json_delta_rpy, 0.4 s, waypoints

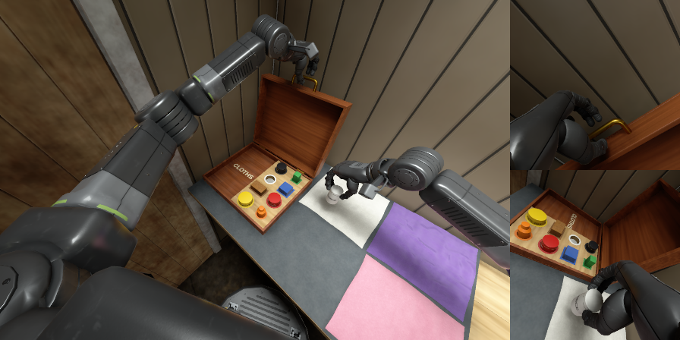R 460 -117 963, 1 0 -100, 65 76 0, 30, tips 15 24 124, 24 68 126, 6 68 125, -10 43 56, -22 41 51. L 724 58 1185, 38 -19 -91, -81 40 -43, 28, tips 15 -25 124, 24 -68 125, 6 -68 125, -10 -41 66, -22 -39 60. Base. Head 18 48. Camera 74 24 1431, 62 21 -75, 31 -95 -1

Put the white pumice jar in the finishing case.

{"right": {"position": {"x": 36.5, "y": 154.9, "z": 0.4}, "rotation": {"roll": 0.6, "pitch": 0.4, "yaw": -8.2}, "grip": 0.16, "thumb": {"thumb_x": 1.0, "thumb_y": 17.9, "thumb_z": -4.0}, "index": {"index_x": -1.7, "index_y": -9.5, "index_z": -2.5}, "middle": {"middle_x": -0.1, "middle_y": -8.1, "middle_z": -2.2}, "ring": {"ring_x": -0.1, "ring_y": 0.3, "ring_z": -0.2}, "little": {"little_x": 0.7, "little_y": -0.9, "little_z": 0.8}}, "left": {"position": {"x": -19.0, "y": 6.7, "z": 46.4}, "thumb": {"thumb_x": -0.2, "thumb_y": 0.4, "thumb_z": -0.1}, "index": {"index_x": -0.5, "index_y": -0.3, "index_z": 0.7}, "middle": {"middle_x": 0.0, "middle_y": -0.1, "middle_z": 0.0}, "ring": {"ring_x": 0.0, "ring_y": 0.0, "ring_z": 0.1}, "little": {"little_x": 0.1, "little_y": -0.1, "little_z": -0.1}}}
